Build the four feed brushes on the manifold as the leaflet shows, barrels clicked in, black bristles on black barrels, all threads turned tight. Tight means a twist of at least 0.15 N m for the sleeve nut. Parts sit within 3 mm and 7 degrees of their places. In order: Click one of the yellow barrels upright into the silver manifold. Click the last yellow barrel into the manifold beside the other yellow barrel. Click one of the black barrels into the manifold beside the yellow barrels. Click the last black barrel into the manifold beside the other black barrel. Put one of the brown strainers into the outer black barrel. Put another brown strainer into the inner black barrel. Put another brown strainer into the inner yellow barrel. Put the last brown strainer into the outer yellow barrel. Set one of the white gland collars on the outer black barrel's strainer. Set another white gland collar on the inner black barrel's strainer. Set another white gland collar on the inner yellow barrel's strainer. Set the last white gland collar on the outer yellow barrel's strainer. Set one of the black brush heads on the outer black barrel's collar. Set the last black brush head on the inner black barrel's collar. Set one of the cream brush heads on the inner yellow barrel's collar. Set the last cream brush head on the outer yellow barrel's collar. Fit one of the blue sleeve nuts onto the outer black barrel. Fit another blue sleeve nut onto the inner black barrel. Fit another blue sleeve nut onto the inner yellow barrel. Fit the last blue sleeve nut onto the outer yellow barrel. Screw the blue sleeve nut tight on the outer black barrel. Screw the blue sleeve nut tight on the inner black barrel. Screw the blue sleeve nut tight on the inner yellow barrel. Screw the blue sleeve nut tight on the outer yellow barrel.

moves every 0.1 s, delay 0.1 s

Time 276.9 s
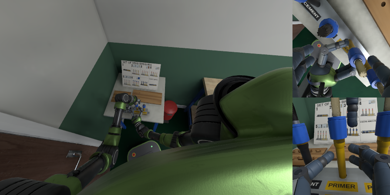C560 R476716342500500600600500500026t500478646i512521647m488521647e547654260 L470701340500600500580500559099t500558645i512442647m488442647e446651243 E478560

Rt500506500i500494500m500495500 L499499498
L498500498500499500500
R500499498t500506500i500494500m500495500 L496500497
Rt500506500i500494500m500495500 L495500496
Rt500501500i500494500m500495500 L494499495
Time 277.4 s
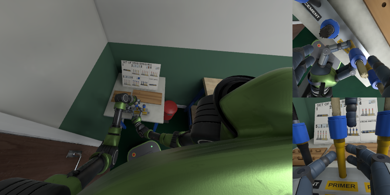C560 R476716342500500600600500500015t500484646i512515647m488516647e547654260 L469701339500600500580500560099t500558645i512442647m488442647e445651243 E478560

Rt500500499i500499499m500495500 L493499493500501500500
R500500499t500509496i500494497m500495498 L495500491
Rt500523489i500485493m500487494 L498500488
R500501500t500533481i500477489m500479489 L500500486
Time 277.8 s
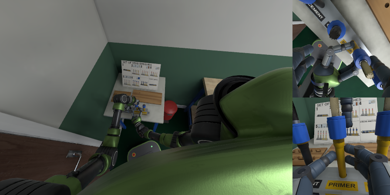C560 R476716341500500600600500500011t500484646i512513646m488513647e547654260 L467701337500600500580500559101t500560645i512442647m488442647e445651241 E478560

Rt500535479i500474487m500476487 L500500484t500498501
R501501500 L497500484
L494500486t500495502
Rt500533480 L490500490
